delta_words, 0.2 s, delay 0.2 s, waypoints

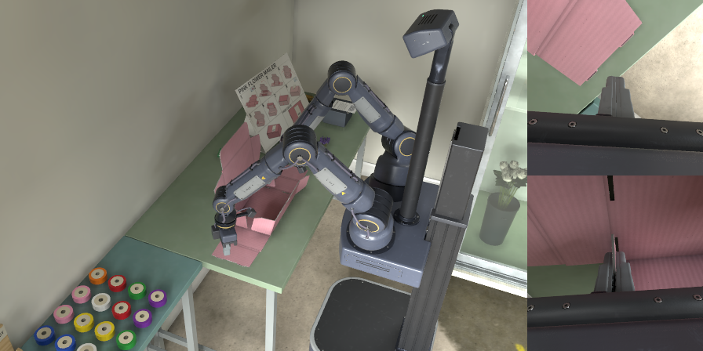R 35 1367 1734, -36 92 15, -39 0 -92, 2. L -110 1339 1317, -1 100 1, 28 1 -96, 0. Base. Camera 1408, 1 61 79, 100 -1 0

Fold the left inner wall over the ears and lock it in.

R down 3 away 1 tipright 1 close 2 L down 27 near 5 ccw 5 B500500501
